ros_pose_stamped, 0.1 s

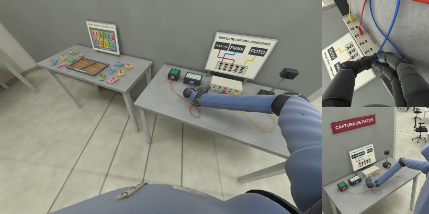R 921 -362 63, 59 -73 -34, 20 54 -82, 0, tips 0 -9 176, 15 13 179, -15 4 176. Base. Camera 135 -3 740, 64 3 -77, 5 -100 0
pose: {position: {x: 0.9214, y: -0.3620, z: 0.0628}, orientation: {x: -0.066, y: 0.817, z: -0.473, w: 0.323}}
gripper: {position: 0.0000}
thumb: {thumb_x: 0.0000, thumb_y: -0.0087, thumb_z: 0.1759}
index: {index_x: 0.0152, index_y: 0.0131, index_z: 0.1785}
middle: {middle_x: -0.0152, middle_y: 0.0038, middle_z: 0.1762}
base: {forward: 0.0000, left: 0.0000, turn_left: 0.000}

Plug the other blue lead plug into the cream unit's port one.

pose: {position: {x: 0.9243, y: -0.3631, z: 0.0598}, orientation: {x: -0.055, y: 0.817, z: -0.487, w: 0.305}}
thumb: {thumb_x: 0.0000, thumb_y: -0.0017, thumb_z: 0.1729}
index: {index_x: 0.0152, index_y: 0.0033, index_z: 0.1747}
middle: {middle_x: -0.0152, middle_y: 0.0004, middle_z: 0.1748}
base: {forward: 0.0001, left: 0.0001, turn_left: 0.000}
